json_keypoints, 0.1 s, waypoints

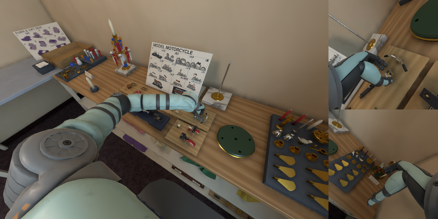R 377 -456 1148, 0 0 -100, 100 0 0, 81, tips 13 -10 103, 18 89 104, 3 90 105. L 554 134 811, 0 0 -100, -96 26 0, 32, tips 12 -17 105, 20 -62 106, 5 -62 106. Base. Head 33 44. Camera 126 43 1365, 51 39 -77, 54 -84 -7
{"right": {"points": [377.2, -457.1, 1268.4, 326.5, -456.5, 1148.6, 427.1, -456.5, 1148.2], "thumb": [12.6, -10.3, 103.3], "index": [17.8, 89.0, 104.3], "middle": [3.4, 89.6, 105.3]}, "left": {"points": [554.5, 133.6, 931.1, 529.1, 140.5, 811.2, 579.1, 126.9, 811.0], "thumb": [12.4, -17.3, 104.8], "index": [20.1, -61.8, 105.5], "middle": [5.2, -61.6, 105.5]}, "base": [0.0, 0.0, 0.000], "head": [0.575, 0.769]}

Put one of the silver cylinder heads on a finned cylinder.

{"right": {"points": [377.2, -456.3, 1268.5, 326.7, -456.2, 1148.5, 427.3, -456.2, 1148.4]}, "left": {"points": [554.3, 134.4, 920.7, 529.3, 141.1, 800.7, 579.2, 127.9, 800.7], "thumb": [12.6, -17.2, 104.8], "index": [20.1, -61.9, 105.5], "middle": [5.2, -61.7, 105.5]}, "base": [0.0, 0.2, 0.000], "head": [0.573, 0.768]}
